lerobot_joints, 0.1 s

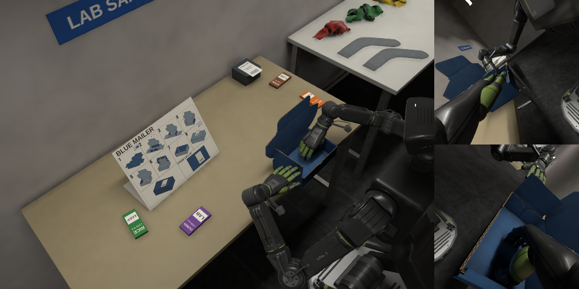R joints 50 30 -47 103 80 -83 -35, 429 -52 867, 1 0 -100, -1 100 0, 58, tips 15 10 124, 22 83 125, 4 83 125, -13 86 122, -28 88 109. L joints 18 48 0 111 107 -92 -52, 366 228 927, 2 -34 -94, -5 94 -34, 30, tips 55 -104 74, 26 -144 97, 4 -155 100, -18 -145 97, -40 -123 85. Torso joints 369. Base. Camera -117 914 2186, 51 -40 -76, -68 -73 -7
{"right_j1.pos": 49.5, "right_j2.pos": 29.9, "right_j3.pos": -47.0, "right_j4.pos": 102.6, "right_j5.pos": 79.6, "right_j6.pos": -82.8, "right_j7.pos": -35.1, "right_grip.pos": 61, "right_thumb_x.pos": 14.6, "right_thumb_y.pos": 9.6, "right_thumb_z.pos": 123.7, "right_index_x.pos": 21.6, "right_index_y.pos": 83.0, "right_index_z.pos": 124.8, "right_middle_x.pos": 4.2, "right_middle_y.pos": 82.9, "right_middle_z.pos": 124.7, "right_ring_x.pos": -12.7, "right_ring_y.pos": 85.7, "right_ring_z.pos": 122.0, "right_little_x.pos": -27.9, "right_little_y.pos": 88.2, "right_little_z.pos": 109.2, "left_j1.pos": 18.1, "left_j2.pos": 47.9, "left_j3.pos": 0.4, "left_j4.pos": 111.0, "left_j5.pos": 107.0, "left_j6.pos": -91.8, "left_j7.pos": -52.5, "left_grip.pos": 32, "left_thumb_x.pos": 55.3, "left_thumb_y.pos": -103.9, "left_thumb_z.pos": 74.0, "left_index_x.pos": 26.5, "left_index_y.pos": -143.6, "left_index_z.pos": 96.6, "left_middle_x.pos": 4.3, "left_middle_y.pos": -155.1, "left_middle_z.pos": 99.8, "left_ring_x.pos": -17.6, "left_ring_y.pos": -145.1, "left_ring_z.pos": 97.1, "left_little_x.pos": -39.8, "left_little_y.pos": -123.0, "left_little_z.pos": 84.8, "t1.pos": 369.0, "forward.pos": 0.0, "left.pos": 0.0, "turn_left.pos": 0.0}

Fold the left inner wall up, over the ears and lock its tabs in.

{"right_j1.pos": 48.6, "right_j2.pos": 29.9, "right_j3.pos": -47.9, "right_j4.pos": 101.9, "right_j5.pos": 78.5, "right_j6.pos": -82.4, "right_j7.pos": -35.7, "right_grip.pos": 64, "right_thumb_x.pos": 15.3, "right_thumb_y.pos": 8.9, "right_thumb_z.pos": 124.0, "right_index_x.pos": 21.4, "right_index_y.pos": 84.7, "right_index_z.pos": 125.3, "right_middle_x.pos": 4.0, "right_middle_y.pos": 85.5, "right_middle_z.pos": 125.6, "right_ring_x.pos": -12.7, "right_ring_y.pos": 85.9, "right_ring_z.pos": 122.0, "right_little_x.pos": -27.8, "right_little_y.pos": 87.3, "right_little_z.pos": 108.9, "left_j1.pos": 18.3, "left_j2.pos": 47.9, "left_j3.pos": 0.2, "left_j4.pos": 110.9, "left_j5.pos": 107.0, "left_j6.pos": -91.8, "left_j7.pos": -52.5, "left_grip.pos": 45, "left_thumb_x.pos": 78.3, "left_thumb_y.pos": -71.9, "left_thumb_z.pos": 94.0, "left_index_x.pos": 24.5, "left_index_y.pos": -129.6, "left_index_z.pos": 110.6, "left_middle_x.pos": 4.3, "left_middle_y.pos": -145.1, "left_middle_z.pos": 109.8, "left_ring_x.pos": -16.6, "left_ring_y.pos": -139.1, "left_ring_z.pos": 103.1, "left_little_x.pos": -38.8, "left_little_y.pos": -122.1, "left_little_z.pos": 86.8, "t1.pos": 368.6, "forward.pos": 0.0, "left.pos": 0.0, "turn_left.pos": 0.0}
